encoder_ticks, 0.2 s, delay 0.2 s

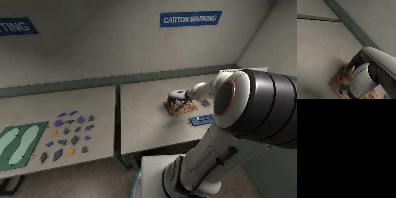R joints 23 3 131 46 40 -109, 513 -63 84, 0 -1 -100, 86 51 0, 27, tips 21 32 176, 21 100 178, 9 62 105, -14 57 94, -30 55 84. Torso joints 463. Base. Camera 20 153 729, 67 -3 -74, -5 -100 0
2307,2081,3544,2569,2509,812,27,21,32,176,21,100,178,9,62,105,-14,57,94,-30,55,84,463,0,0,2048

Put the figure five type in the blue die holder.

2302,2105,3545,2613,2511,757,27,21,33,176,21,100,178,9,62,104,-15,57,94,-30,56,84,463,0,0,2048
